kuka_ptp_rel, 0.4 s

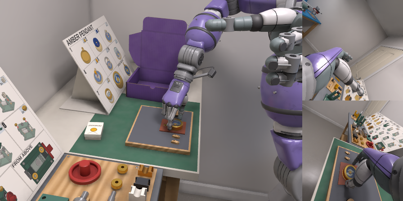R joints 106 47 -126 105 80 -20 2, 444 -120 39, 0 -1 -100, 52 86 0, 38, tips 15 10 124, 15 83 125, 6 43 74, -10 40 66. L joints 48 12 -8 139 -56 -98 102, 434 349 459, 93 36 -2, 36 -93 -3, 96, tips 15 12 123, 21 -106 124, 4 -106 125, -13 -107 122. Torso joints 512. Base. Camera 536 660 540, -1 -88 -48, -100 -2 5

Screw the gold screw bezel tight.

R: PTP_REL {A1 -10.61, A2 1.07, A3 15.43, A4 -8.21, A5 27.87, A6 -13.43, A7 -46.10}
R: GRIP(38.1)
L: PTP_REL {A1 -0.20, A2 0.00, A3 -0.02, A4 -0.03, A5 -0.02, A6 0.06, A7 0.11}
